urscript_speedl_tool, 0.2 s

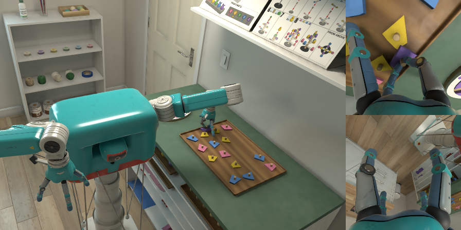R -278 772 650, 0 100 0, 87 0 49, 126, tips 0 -73 123, 72 0 123, 0 72 123, -72 0 123. L 295 1061 1440, 0 100 1, -95 0 -32, 8, tips 0 9 123, 95 0 110, 0 -12 123, -95 0 110. Base. Camera 1094, 5 57 82, 100 -9 0

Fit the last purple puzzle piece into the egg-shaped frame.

speedl(in_tool([0.000, 0.000, 0.000, 0.00, 0.00, 0.00]), a=5) # right
rq_move(0) # right
set_thumb([0.000, 0.000, 0.000]) # right
set_index([0.000, 0.000, 0.000]) # right
set_middle([0.000, 0.000, 0.000]) # right
set_ring([0.000, 0.000, 0.000]) # right
speedl(in_tool([0.000, 0.000, 0.000, 0.00, 0.00, 0.00]), a=5) # left
rq_move(255) # left
set_thumb([0.000, -0.023, -0.013]) # left
set_index([-0.022, 0.000, 0.019]) # left
set_middle([0.000, 0.021, -0.013]) # left
set_ring([0.012, 0.000, 0.011]) # left
set_base([0.000, 0.000, 0.00])
